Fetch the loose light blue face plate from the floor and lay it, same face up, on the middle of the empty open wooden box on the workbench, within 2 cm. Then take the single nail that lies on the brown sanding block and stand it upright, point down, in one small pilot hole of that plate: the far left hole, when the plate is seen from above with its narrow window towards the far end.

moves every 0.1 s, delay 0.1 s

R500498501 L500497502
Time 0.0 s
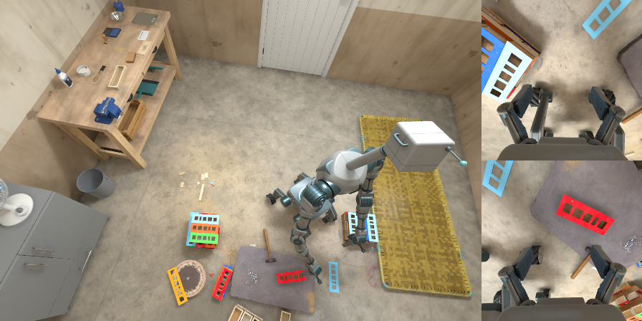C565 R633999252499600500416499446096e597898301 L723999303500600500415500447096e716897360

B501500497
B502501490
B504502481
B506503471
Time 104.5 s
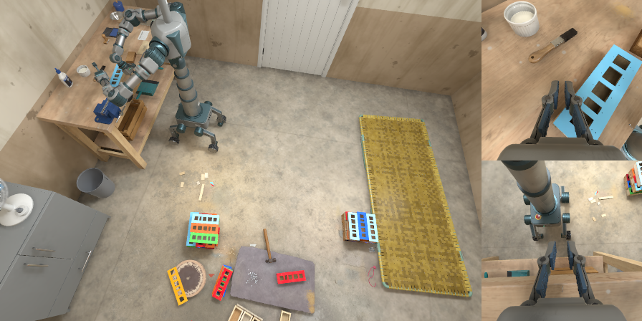C565 R300864596552584487476500403020e307785667 L237854591460569560583500555010e309800498

R505502497e501506496
hold
hold
hold
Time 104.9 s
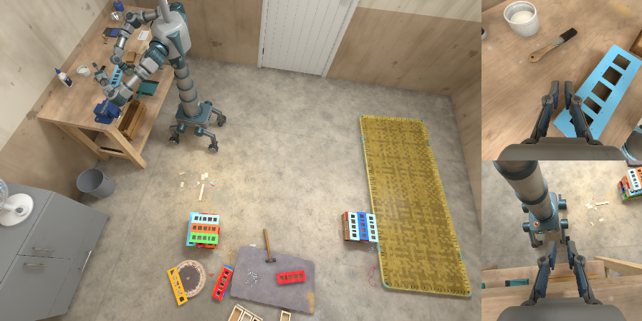C565 R301865594555582486475500403020e307786666 L237854591460569560583500555010e309800498

R494495503502501506500
R485492506504502513500
R477491508505503519500
R472492509507504523500
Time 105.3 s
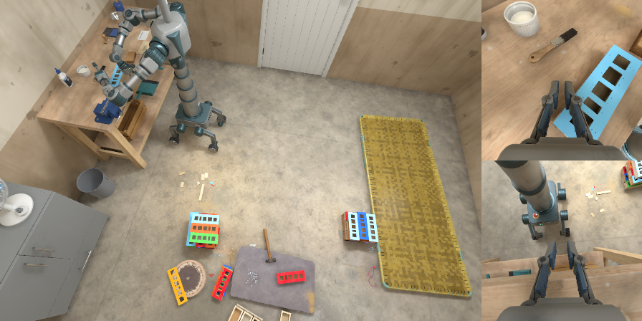C565 R295863596539591489472500404020e306779668 L237854591460569560583500555010e309800498

R469495510508504524500e499470492
R469499510507503523500e500474488
R473502509506503519500e501487491
R479503508505502514500e500500494
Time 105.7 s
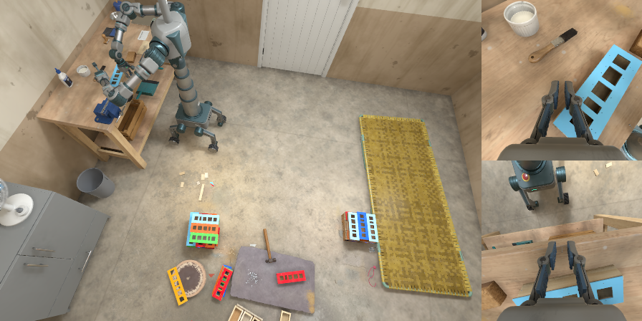C565 R281863600506600498467500406020e306768665 L237854591460569560583500555010e309800498

R488505505503501507500e500507496
R495507503e500511498
R499504501500500501500
R501501501
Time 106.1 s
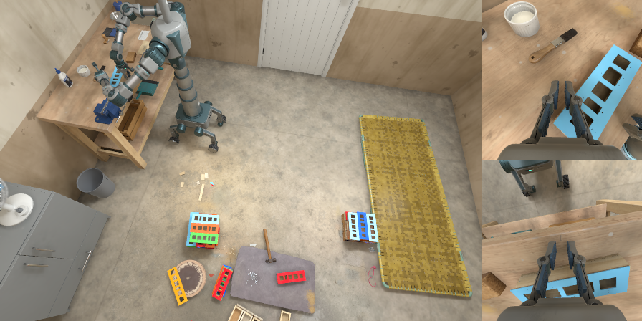C565 R277866601500600500466501406020e306770664 L237854591460569560583500555010e309800498

hold
hold
R500500501500500500487
R499501502
R500501501
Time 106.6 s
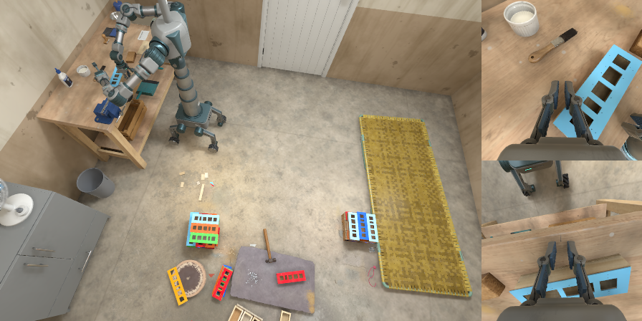C565 R277866602500600501466501406013e306771664 L237854591460569560583500555010e309800498

R501501501e500509501
hold
hold
hold
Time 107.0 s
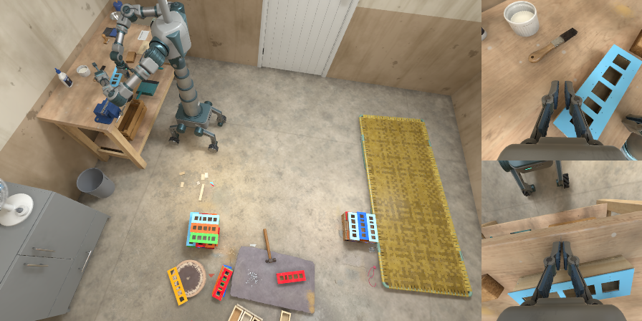C565 R277867602500600501466501406004e306772665 L237854591460569560583500555010e309800498

R501499501
R502500502
hold
hold
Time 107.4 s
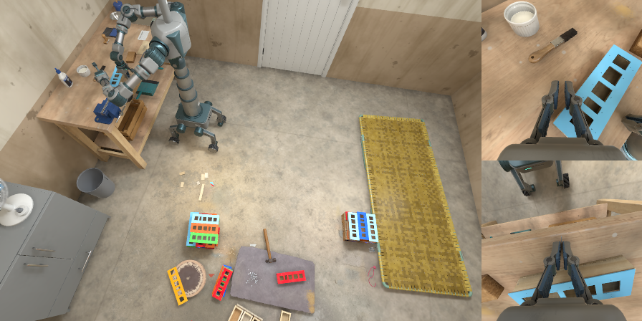C565 R277867602500600501466501406004e306773665 L237854591460569560583500555010e309800498

hold
R501499500
R501500500
hold
R501500501
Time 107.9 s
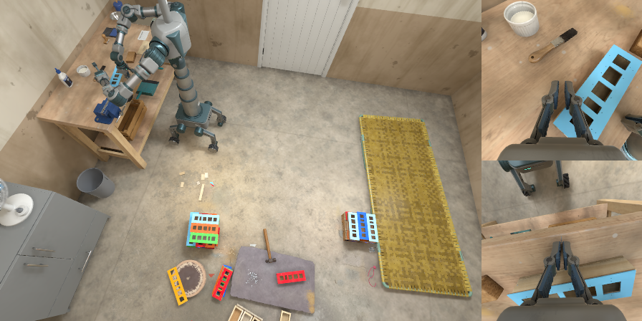C565 R277868602500600501466501406004e306773665 L237854591460569560583500555010e309800498

R501501501
R501501501
R501500501
R502501501
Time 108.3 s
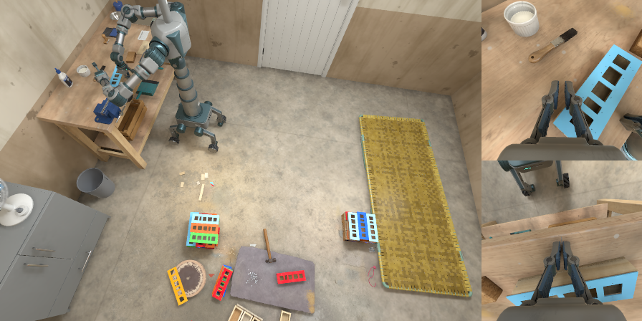C565 R277869602500600501466501406004e306774665 L237854591460569560583500555010e309800498

R502501501
R501498501
hold
hold
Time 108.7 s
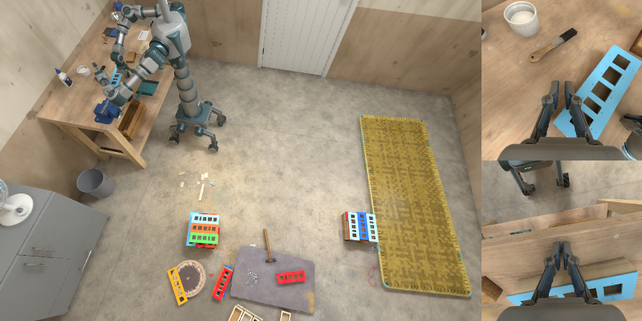C565 R276869602500600501466501406004e306774665 L237854591460569560583500555010e309800498

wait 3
R502498500
hold
R503498500
hold
hold
